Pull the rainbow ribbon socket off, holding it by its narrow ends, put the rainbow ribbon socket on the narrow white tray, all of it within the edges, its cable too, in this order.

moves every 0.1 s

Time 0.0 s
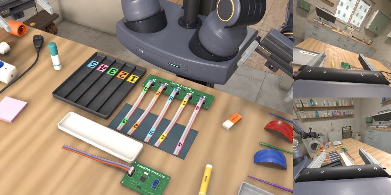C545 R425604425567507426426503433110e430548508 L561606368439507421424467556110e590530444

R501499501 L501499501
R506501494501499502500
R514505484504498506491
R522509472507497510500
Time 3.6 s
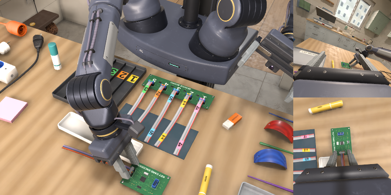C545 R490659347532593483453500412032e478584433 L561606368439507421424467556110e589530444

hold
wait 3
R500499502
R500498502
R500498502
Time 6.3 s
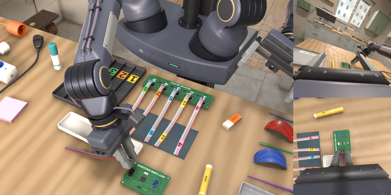C545 R490651348531594483453500412016e478581434 L561606368439507421424467556110e590530444

R499486502
R499471502
R498459504
R495453508500501500500
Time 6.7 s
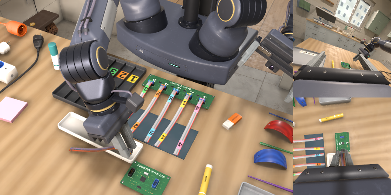C545 R490638349531593483452500412016e478577436 L561606368439507421424467556110e590530444

R492449512500502500500
R489452516500502500500
R483460524500502500500
R477468532500502500500
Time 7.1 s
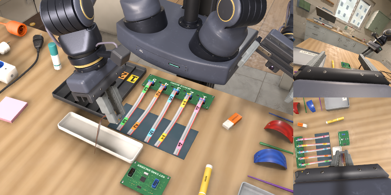C545 R483618357531593482449499414016e476563444 L561606368439507421424467556110e590530444

R474481536501502500500
R473490536501502501500
R477497531500502501500
R481500526
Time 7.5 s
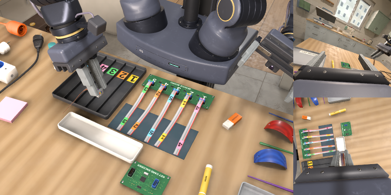C545 R473615371529594481447499415016e471549457 L561606368439507421424467556110e590530444

R487501518501501500500
R492501511
R496500506
hold
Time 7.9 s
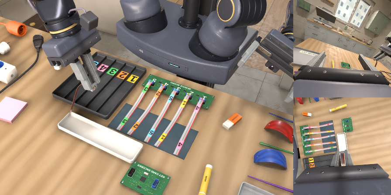C545 R470615375529594481446500416016e469546461 L561606368439507421424467556110e590530444

hold
hold
hold
hold
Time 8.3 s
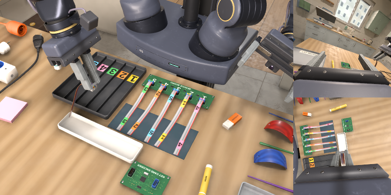C545 R470615375529594482446500416016e469546461 L561606368439507421424467556110e590530444

hold
R502509500499500500500
R505519497
R510525493500499500500
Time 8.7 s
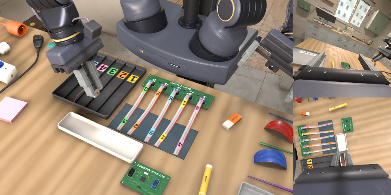C545 R471621374529594481446500416016e469547460 L561606368439507421424467556110e590530444

R516528491
R521528489
R522527488499500500500
R522527488
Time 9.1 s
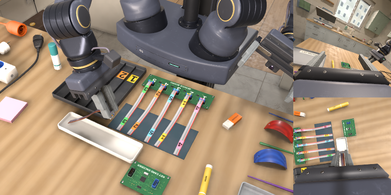C545 R480634368529594481447500415016e472552454 L561606368439507421424467556110e590530444

R521529490
R517531492
R514533493
R510532495
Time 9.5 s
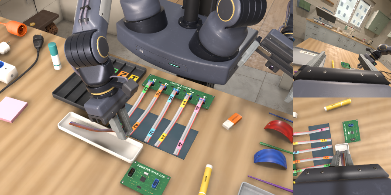C545 R488648364529594481447500415016e475559447 L561606368439507421424467556110e590530444

R506530497
R503525499
R502519500
R501512501
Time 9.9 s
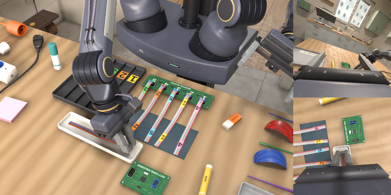C545 R489658363529594481447500415016e476565443 L561606368439507421424467556110e589530444

R500508501
R500503501
R500500501
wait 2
R500500501500500500510
R500500501500500500509
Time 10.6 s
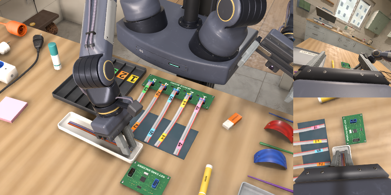C545 R489660363529594481447500415016e476566442 L561606368439507421424467556110e590530444

hold
hold
hold
hold
R500495501
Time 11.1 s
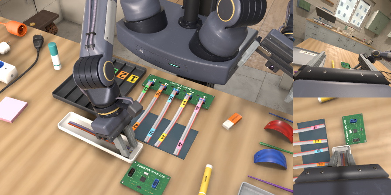C545 R489660363529594481447500415025e476566442 L561606368439507421424467556110e590530444

R500488502
R498477502
R497467503
R495461504
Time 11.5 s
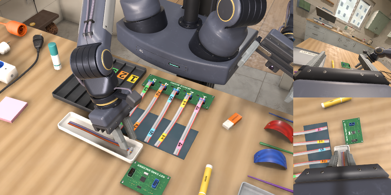C545 R489651363529594481447499415025e476562445 L561606368439507421424467556110e590530444

R493460506
R491460507
R490461508
R490466507
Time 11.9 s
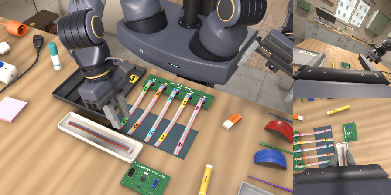C545 R485634366529594481447499415025e475554451 L561606368439507421424467556110e590530444

R492476506
R495485504
R498493503
hold
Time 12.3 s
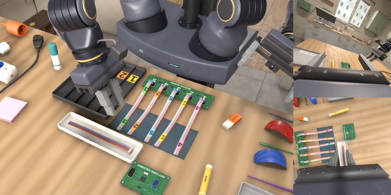C545 R483626367529594481447500415025e474552454 L561606368439507421424467556110e590530444

hold
hold
hold
hold
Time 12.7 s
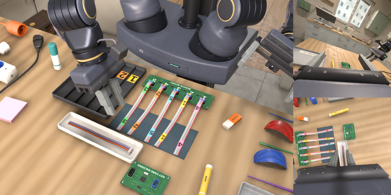C545 R483626367529594481447500415025e474552454 L561606368439507421424467556110e590530444

hold
hold
hold
hold
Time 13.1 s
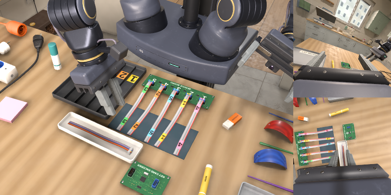C545 R483626367529594481447500415025e474552454 L561606368439507421424467556110e590530444

done
